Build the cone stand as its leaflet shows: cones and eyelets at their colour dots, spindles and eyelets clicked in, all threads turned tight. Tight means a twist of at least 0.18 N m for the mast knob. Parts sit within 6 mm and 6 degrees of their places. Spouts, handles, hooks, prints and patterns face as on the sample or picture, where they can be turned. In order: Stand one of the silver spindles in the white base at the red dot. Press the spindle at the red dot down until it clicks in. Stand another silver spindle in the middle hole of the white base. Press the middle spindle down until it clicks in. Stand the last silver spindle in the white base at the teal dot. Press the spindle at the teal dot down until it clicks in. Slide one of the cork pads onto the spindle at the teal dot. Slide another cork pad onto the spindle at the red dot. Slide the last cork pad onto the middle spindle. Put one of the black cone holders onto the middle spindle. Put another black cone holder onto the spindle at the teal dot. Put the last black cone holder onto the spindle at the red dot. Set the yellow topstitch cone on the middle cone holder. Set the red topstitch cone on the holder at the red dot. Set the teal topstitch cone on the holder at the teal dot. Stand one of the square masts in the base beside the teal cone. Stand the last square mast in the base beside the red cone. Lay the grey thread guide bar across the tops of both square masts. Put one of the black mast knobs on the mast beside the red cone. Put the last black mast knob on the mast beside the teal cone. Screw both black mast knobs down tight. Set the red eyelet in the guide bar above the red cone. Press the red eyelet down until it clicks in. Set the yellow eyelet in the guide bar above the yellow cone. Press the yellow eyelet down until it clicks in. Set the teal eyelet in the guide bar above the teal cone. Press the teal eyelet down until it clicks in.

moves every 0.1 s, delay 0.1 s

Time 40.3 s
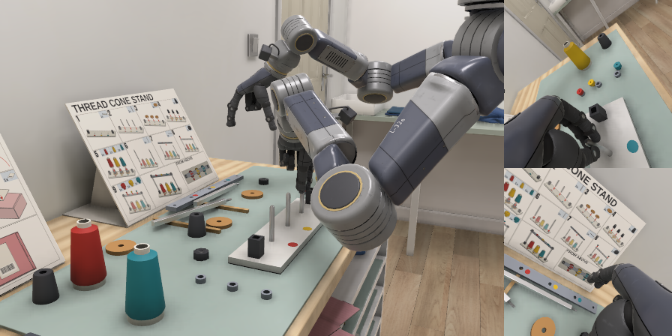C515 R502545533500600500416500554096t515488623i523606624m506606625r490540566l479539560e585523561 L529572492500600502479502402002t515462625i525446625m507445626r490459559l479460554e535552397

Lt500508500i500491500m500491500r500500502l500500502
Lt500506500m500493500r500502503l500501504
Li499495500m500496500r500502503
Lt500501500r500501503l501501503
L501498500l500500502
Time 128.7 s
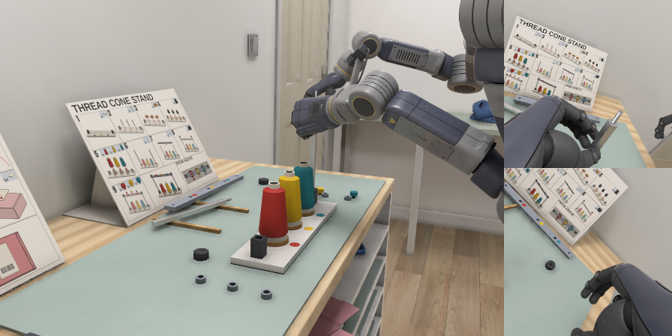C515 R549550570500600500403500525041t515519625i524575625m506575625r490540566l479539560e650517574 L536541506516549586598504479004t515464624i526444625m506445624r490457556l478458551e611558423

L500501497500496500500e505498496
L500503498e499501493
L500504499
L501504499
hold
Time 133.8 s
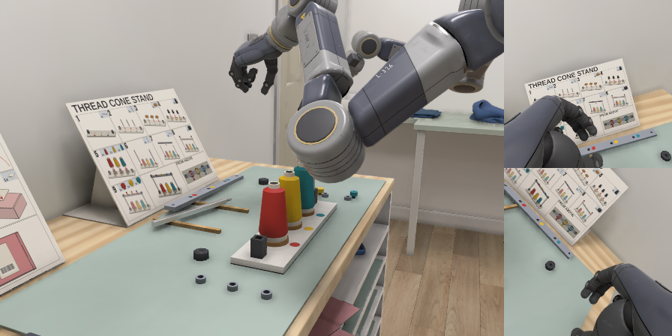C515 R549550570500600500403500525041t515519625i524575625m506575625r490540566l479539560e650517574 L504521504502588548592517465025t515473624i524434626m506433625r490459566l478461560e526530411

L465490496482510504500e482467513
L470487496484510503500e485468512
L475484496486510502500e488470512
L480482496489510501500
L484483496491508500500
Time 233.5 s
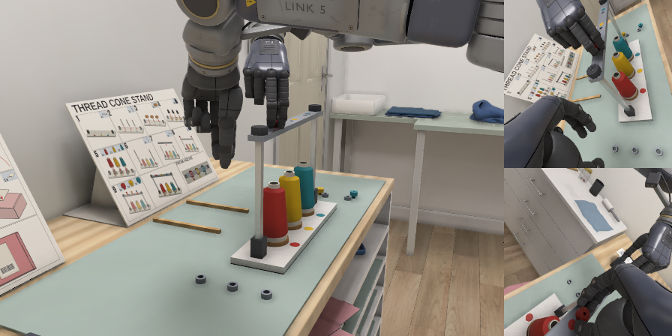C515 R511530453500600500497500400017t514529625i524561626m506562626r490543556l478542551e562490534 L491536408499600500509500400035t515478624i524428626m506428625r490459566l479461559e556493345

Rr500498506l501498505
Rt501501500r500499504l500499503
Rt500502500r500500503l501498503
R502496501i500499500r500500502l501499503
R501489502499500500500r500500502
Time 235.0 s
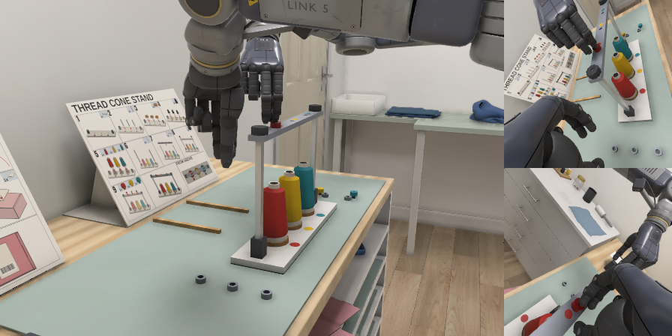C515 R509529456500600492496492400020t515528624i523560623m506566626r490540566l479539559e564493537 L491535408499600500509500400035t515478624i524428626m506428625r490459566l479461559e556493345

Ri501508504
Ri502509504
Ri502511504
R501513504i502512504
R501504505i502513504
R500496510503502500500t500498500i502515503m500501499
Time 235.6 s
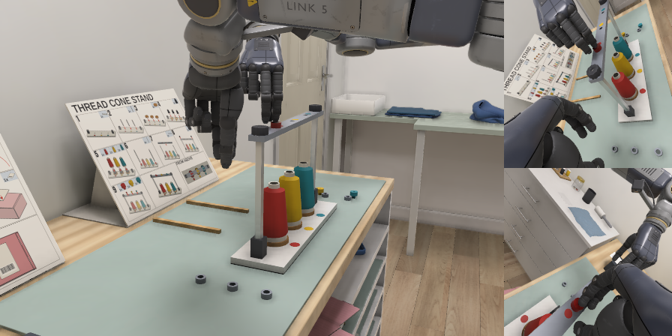C515 R509529457500600492496492400021t515528624i523562625m506566626r490540566l479539559e564493537 L491536408499600500509500400035t515478624i524428626m506428625r490459566l479461559e556493345

R499489519502506501500i502513502
R499485531502510501500t500499500i500506500m500501500e510488524
R499489543501514500500i499495499e516491532
R499496549501516499500i499492498e520497534 L503498501
R500499551501517499500e523499534
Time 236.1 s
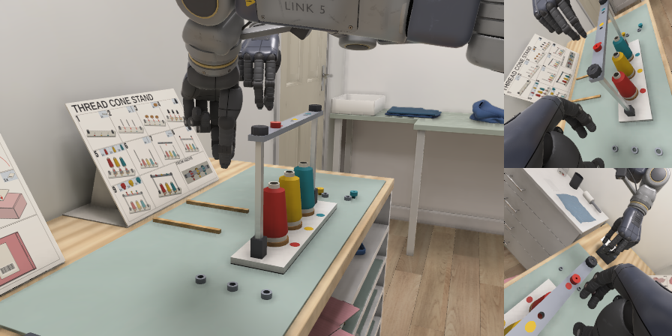C515 R508524473499600495479495402028t515527624i524572627m506567625r490540566l479539559e569489547 L491535408499600500509500400035t515478624i524428626m506428625r490459566l479461559e556493345

R503500551501517500500e526499534
R509500549501516500500e530499534
R515500548501516500500e535499534
R519500547501516499500e538499532
R522502546500515499500e540500529
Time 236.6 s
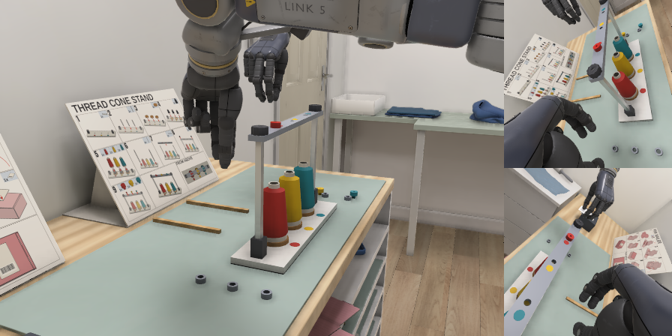C515 R513524500498600497449497414026t515527624i524568625m506567625r490540566l479539559e586489566 L491536408500600500509500400035t515478624i524428626m506428625r490459566l479461559e556493345

R524509544501515499500
R524517539501514499500
R524528530501512500500
R523537523501511500500e535514512
R522541518500510499500e531515508
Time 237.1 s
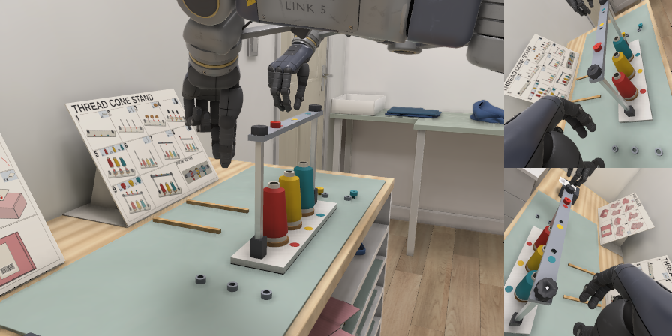C515 R526534521499600498428498430026t515527624i524568625m506567625r490540566l479539559e608493579 L491535408500600500509500400035t515478624i524428626m506428625r490459566l479461559e556493345

R522542515500509499500e529519505
R522543514501508500500e529521503
R521543515501508500500e529521501
R521543515500508500500e529520499
R521543514500508500500e527519497
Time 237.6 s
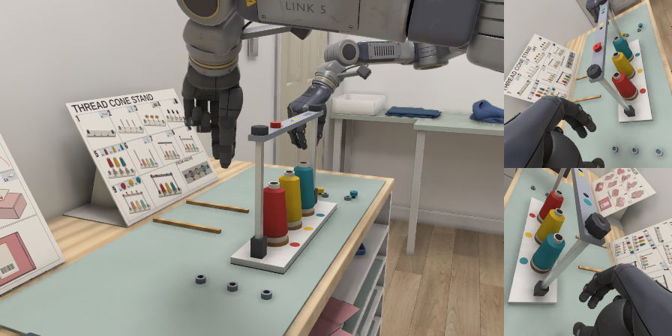C515 R537556528500600499418499442026t515527624i524568625m506567625r490540566l479539559e626503581 L491536408500600500509500400035t515478624i524428626m506428625r490459566l479461559e556493345

R521541513501508500500
R517536511501507500500
R511528507500504500500
R505518503500502500500
R502508501
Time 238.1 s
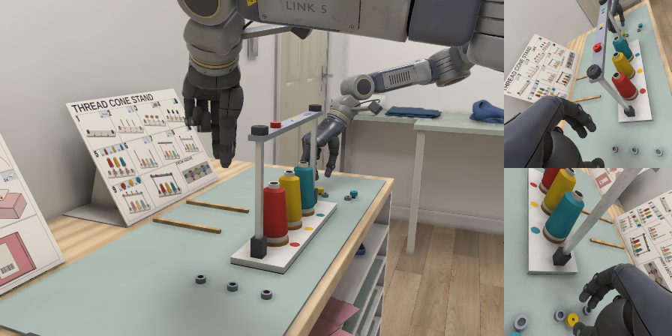C515 R546578534500600499411499454026t515527624i524568625m506567625r490540566l479539559e639513578 L491535408499600499509500400035t515478624i524428626m506428625r490459566l479461559e556493345

hold
hold
R500506501501499500500
R500513502
R500514501
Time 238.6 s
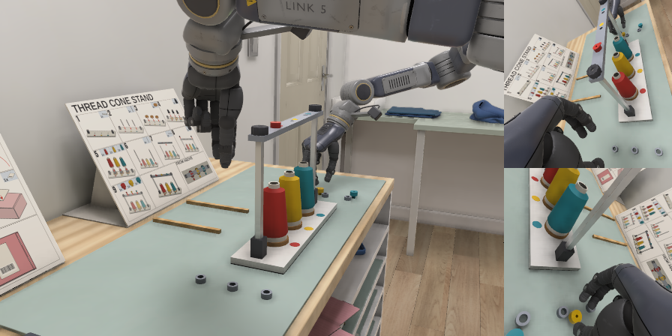C515 R546581534500600500412500453026t515527624i524568625m506567625r490540566l479539559e639515577 L491535408499600499509500400035t515478624i524428626m506428625r490459566l479461559e556493345

R501512500t500504500i500496500m500496500e496503499
R501508499t500505500i500495500m500495500e497501500
R501504501t500505500i499495500m500495500
Rt500504500i499495500m500495500
R501500500t500504500i500495500m500495500
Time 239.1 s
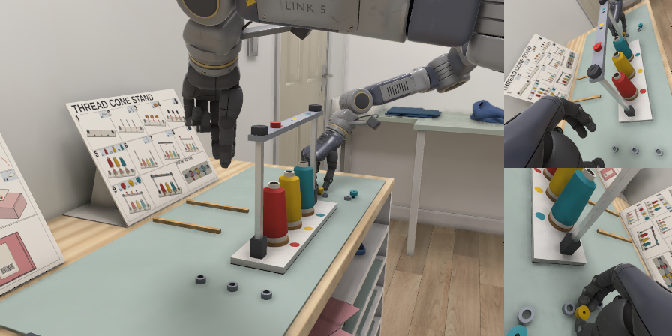C515 R546586535500600500412500453016t515532624i524563625m506562625r490540566l479539559e638517577 L491535408499600499509500400035t515478624i524428626m506428625r490459566l479461559e556493345

Rt500502500i500497500m500495500
Rt500502499m500499499
Rt501507498i499497499m500498499r500500499l500500499
Rt501512496i499495498m500497498r500500497l501500497
Rt501513497i499494498m500495498
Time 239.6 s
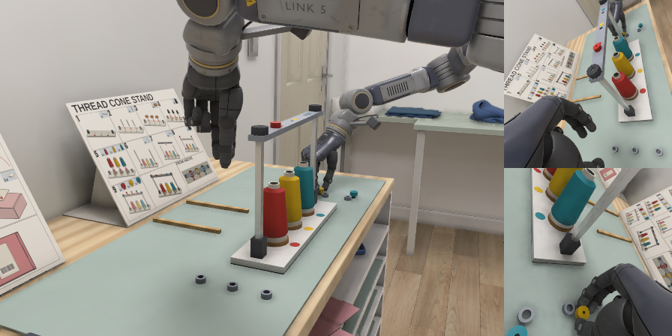C515 R546586535500600500412500453012t515533624i524560626m506559625r490540565l479539559e638517577 L491536408499600499509500400035t515478624i524428626m506428625r490459566l479461559e556493345

Rt501512497i499493498r500500497l501501497
R501498500m500494498r500500497
R501491500r500500497l500500498
R500482500r500500497l500500498
R497474498500501500500
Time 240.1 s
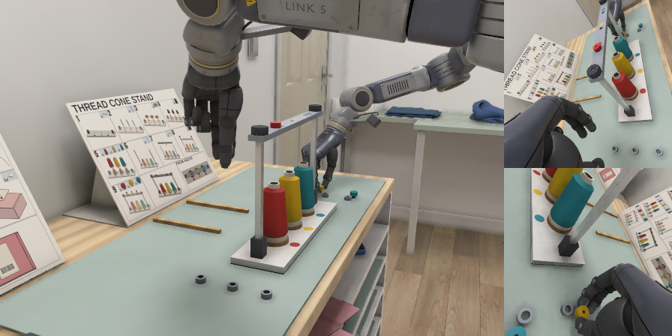C515 R546583535500600500412500453010t515534624i524560626m507558626r490540560l479540555e638516577 L491536408499600499509500400035t515478624i524428626m506428625r490459566l479461559e556493345

R493469494500502500500r500501498l500501498
R488462491500503500500
R485456489500504500500e477479506
R484454488500504500500r499501498l500501498e475475506
R483453488500504500500
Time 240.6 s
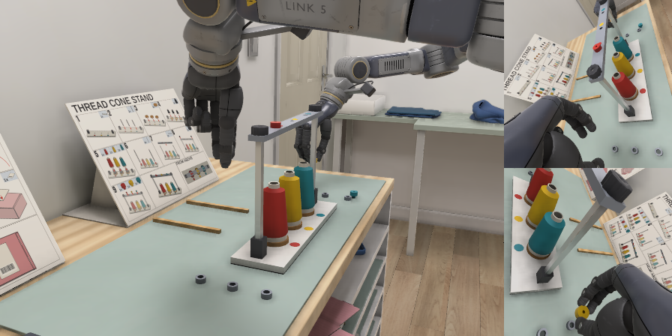C515 R539563531500600500409500458010t515534624i524560626m507558626r491541558l479541552e632508580 L491536408499600499509499400035t515478624i524428626m506428625r490459566l479461559e556493345

R483453488500504500500
R483454489500504500500r500502499
R483454489500505500500e472471498
R483454487500505500500e472471496
R482459480500506500500e467472492
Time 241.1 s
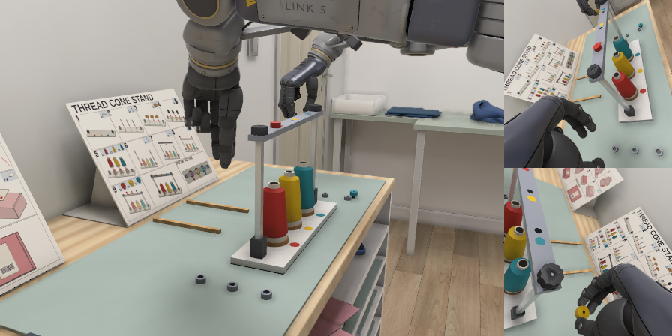C515 R529537525500600501406500466010t515534624i524560626m507558626r490543556l478541551e617494581 L491536408499600499509500400035t515478624i524428626m506428625r490459566l479461559e556493345

R481467471500507500500e462475487
R481479462500508500500e457480481
R483489456500509501500e457483477
R487497453500510501500e457486472
R493499451500511501500e458486467
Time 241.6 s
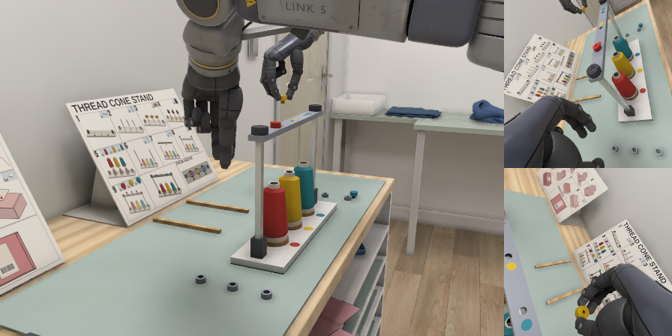C515 R518525505500600501402501480010t515534624i524560626m507558626r490543556l478541551e596481573 L491536408500600499509499400035t515478624i524428626m506428625r490459566l479461559e556493345

R500499450500511501500e462488466
R507499451499510500500e466490464
R512499453499510500500e470491464
R514501458500509500500e473493462
R510506472500506501500e483497475
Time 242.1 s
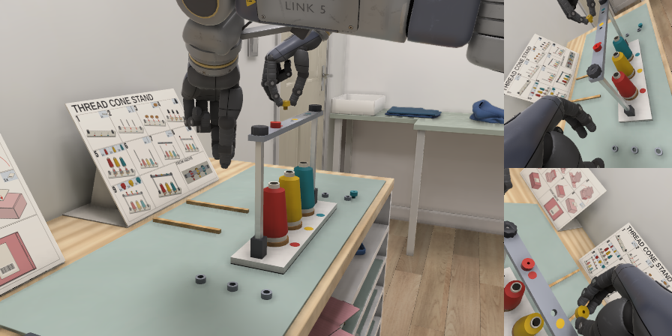C515 R519525478500600500400500500010t515534624i524560626m507558626r490543556l478541551e575475555 L491535408499600499509500400035t515478624i524428626m506428625r490459566l479461559e556493345

R505510488e492503488
R503507497t502511496
hold
R502500501500500500500
hold
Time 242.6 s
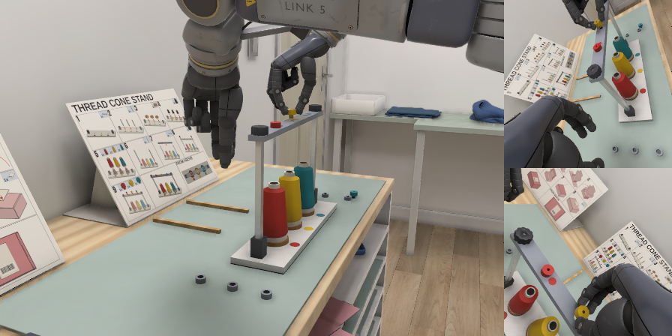C515 R520528473500600500400500503010t516534624i524560626m507558625r490543556l478541551e570475548 L491536408499600499509499400035t515478624i524428626m506428625r490459566l479461559e556493345

hold
R502500502
R503501504
R503502503
R502503501500500499500
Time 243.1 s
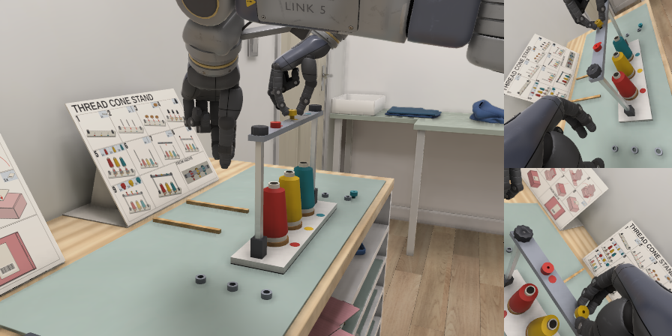C515 R521528473500600501400500504010t516534624i524560626m507558625r490543556l478541551e570475548 L491536408500600500509500400035t515478624i524428626m506428625r490459566l479461559e556493345

R501504500
R501505500
hold
hold
hold
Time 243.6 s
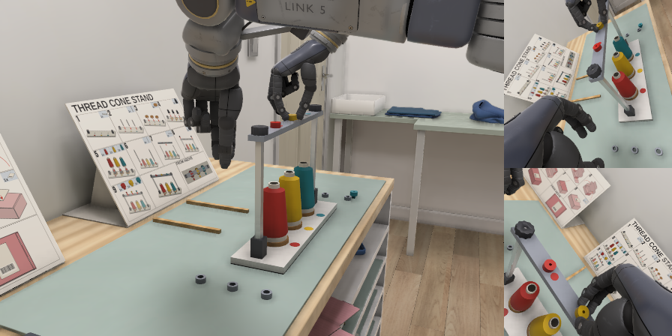C515 R521530473501600501400501504010t516534624i524560626m507558625r490543556l478541551e570476548 L491536408500600500509500400035t515478624i524428626m506428625r490459566l479461559e556493345

hold
Rt501508498i499495498m499497498
Rt500503499i500498499m500499499
Rt500499500i500501500m500501500
Rt500498500i500502500m500502500
Rt500497500i500503500m500503500
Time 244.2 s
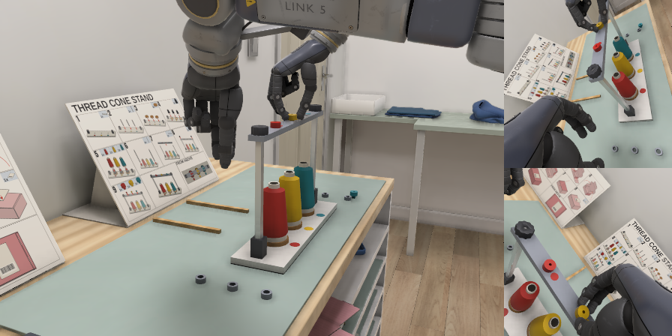C515 R521530473501600501400501504013t516532624i524561626m506559625r490543556l478541551e570476548 L491536408499600500509500400035t515478624i524428626m506428625r490459566l479461559e556493345

Rt500496500i500504500m500504500
Rt500497500m500505500r500499502l500499501
Rt500499500r500498504l500499503
R502498501l501498506
R503492501r500499506
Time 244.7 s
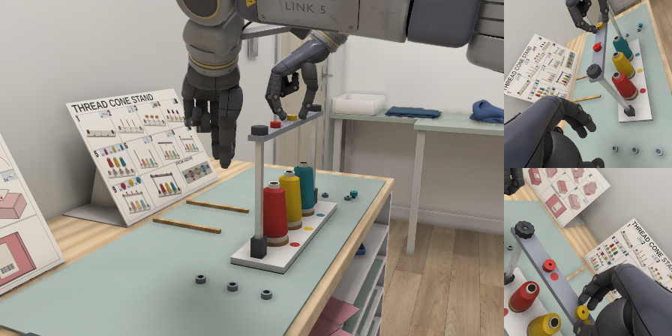C515 R521530473501600501400501504022t515528624i524566626m506565625r490542558l478541552e570476548 L491536408499600500509500400035t515478624i524428626m506428625r490459566l479461559e556493345

R504486502500500501500l500500503
R510490504499500504500i500499500r500499504l500500503
R515497506499500505500r500500502l500500502
R511504505500500503500r500500502
R504509502l500500501e500501501
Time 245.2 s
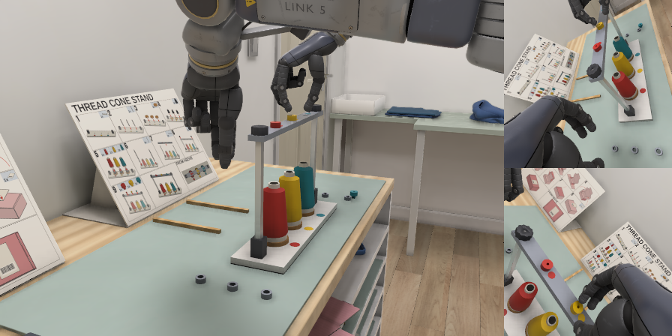C515 R524527475496600500400496503022t515529624i524565626m506565625r490540564l478539558e572475551 L491536408500600500509500400035t515478624i524428626m506428625r490459566l479461559e556493345

R501511500r500500501
R501511500i500501500
R501514501
R502517501i500504501l501500500
Ri501506502
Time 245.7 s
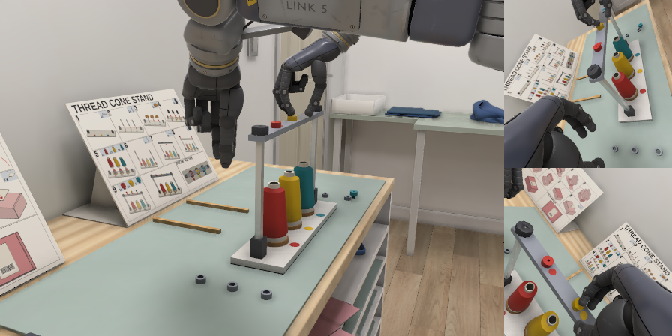C515 R524529475493600500400493504020t515529624i523561624m506565625r490540566l478539559e572476551 L491535408499600500509500400035t515478624i524428626m506428625r490459566l479461559e556493345

R504516502501500497500i501508503
Ri501509504
Ri501510504
R504514502i502511504
R505505502i502512504
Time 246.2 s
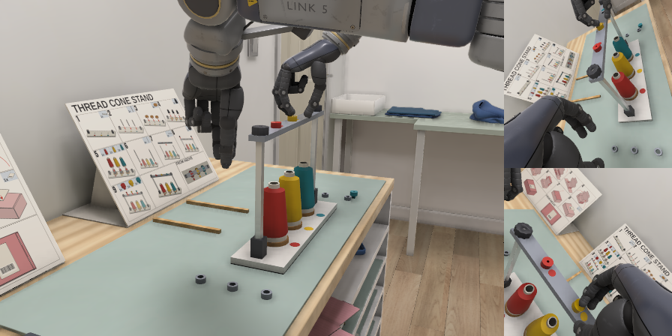C515 R524529475492600499400492504019t515529624i523560623m506565625r490540566l479539559e572476552 L491536408499600500509500400035t515478624i524428626m506428625r490459566l479461559e556493345

R506495502502501496500t500498500i502515504m500502500
R504484501501505497500i502514503e499487495
R504475501500510499500i500505501e498481490
R511477508500514499500i499495499
R517485519500517499500i499492498
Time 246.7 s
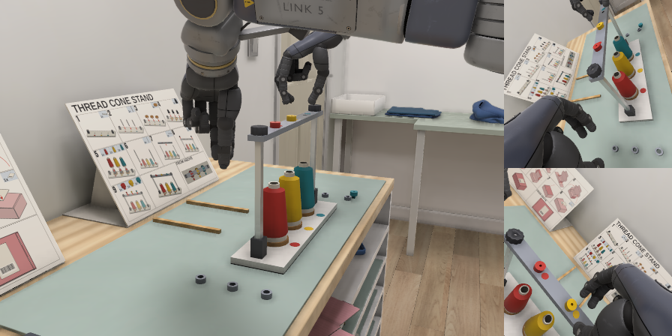C515 R526522476495600500401495514029t515527624i525575627m506567625r490540566l479539559e572471549 L490536408500600499509500400035t515478624i524428626m506428625r490459566l479461559e556493345

R523493531500518499500
R528498539500518499500i500497499e516494520
R531500542499518499500e520495523
R531501542500518499500e521497523
R531507541500518499500e521501522
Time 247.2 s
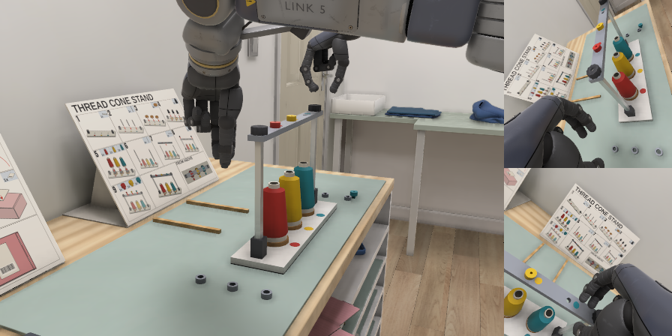C515 R540519494497600500412497547026t515527624i524567625m506567625r490540566l479539559e579467557 L491535408500600499509500400035t515478624i524428626m506428625r490459566l479461559e556493345

R529515538500517499500e523496521
R525528533500516499500e519494515
R521538528500514499500e511505510
R517544523500511499500e504517508
R515547519500510499500e500522508
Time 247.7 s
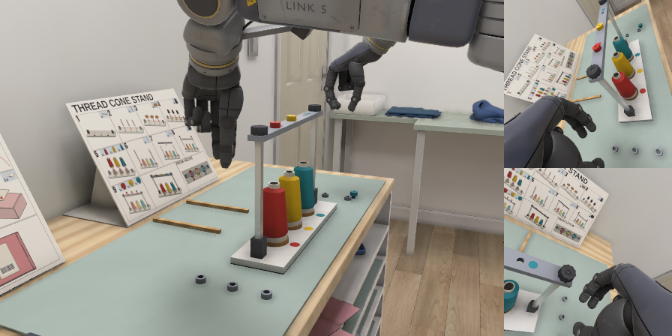C515 R554533511498600501429498571026t515527624i524567625m506567625r490540566l479539559e590467566 L491535408499600500509500400035t515478624i524428626m506428625r490459566l479461559e556493345

R515547519500510499500e500525506
R515547518500510499500e500525506
R515547518500510500500e501526506
R514546518500510500500e504530507
R514545518500510500500e509535507 Le499500500
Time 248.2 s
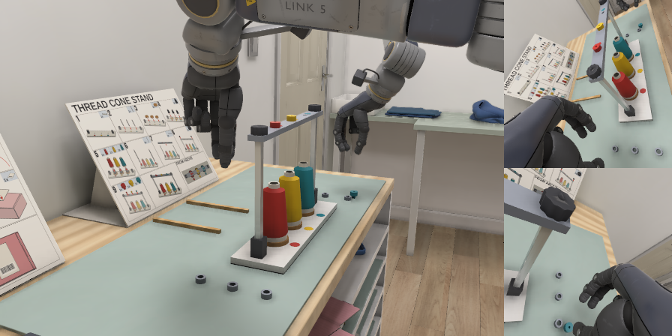C515 R561557520500600500442500582026t515527624i524567625m506567625r490540566l479539559e590481570 L491535408499600500509500400035t515478624i524428626m506428625r490459566l479461559e556493345

R513542517500509500500e509530506
R509533511500506499500
R505523505
R503512502500501500500
hold
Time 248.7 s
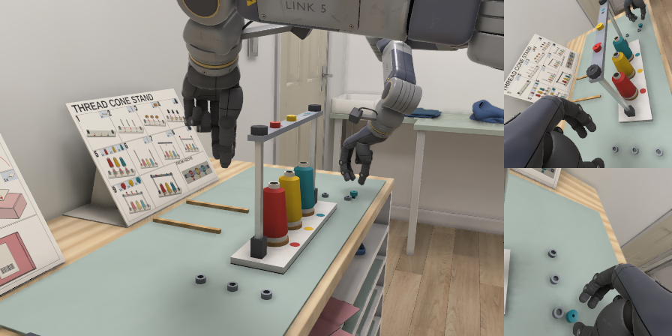C515 R566578527501600500454500589026t515527624i524567625m506567625r490540566l479539559e593495571 L491536408499600499509500400035t515478624i524428626m506428625r490459566l479461559e556493345

hold
R500507500
R499514501500499501500
R500515501
R501512501t500503500i500496500m500496500e503512499
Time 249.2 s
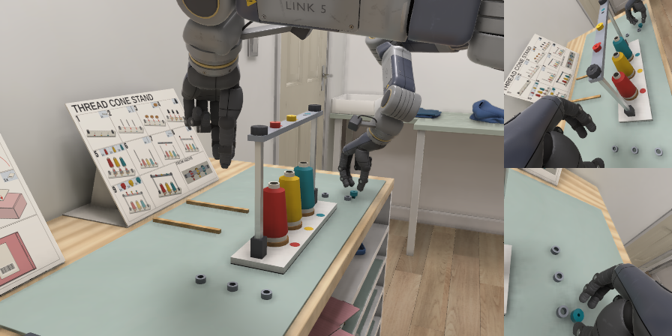C515 R566582527500600500453500588026t515527624i524567625m506567625r490540566l479539559e593498571 L491536408499600500509500400035t515478624i524428626m506428625r490459566l479461559e556493345

R501508500t500504500m500495500
R501505500t500504500i500495500m500495500
R501502500t500504500i500495500m500495500
Rt500504500i500495500m500495500
Rt499504500i500495500m500495500
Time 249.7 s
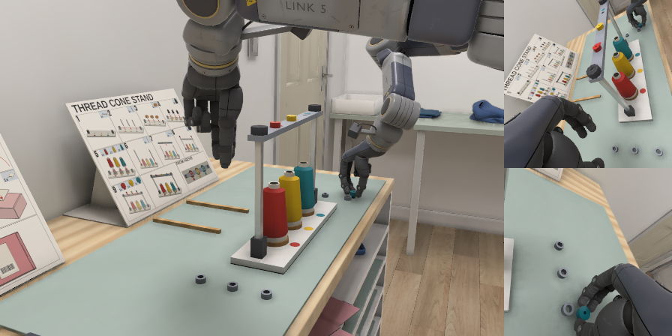C515 R566586527500600500453500588014t516531624i524561625m506561626r490540566l479539559e594502571 L491536408499600500509500400035t515478624i524428626m506428625r490459566l479461559e556493345

Rt499499500m500500499
Rt500505498i499499499m500498498
Rt501510497i499498499m500496498r500500498l500500498
Rt502512497i499498499m500495499r500500497
Rt501508498r500500497l501500497
